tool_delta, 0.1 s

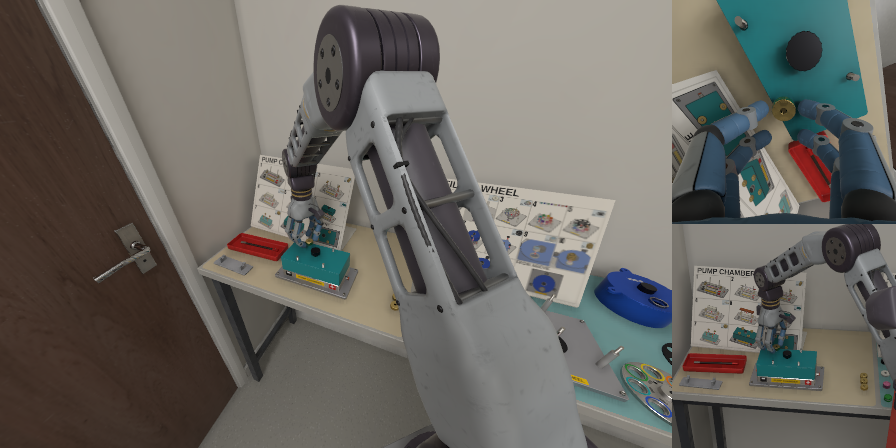R -99 440 597, 0 100 0, -71 0 -70, 30, tips 19 -23 147, 18 23 147, -18 23 147, -18 -23 146. Base. Head -18 33. Camera 541, 0 54 84, 100 0 0

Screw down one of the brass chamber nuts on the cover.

R502509500500501442489t500506500i500495500m500495500r500505500 B500500500 E501500
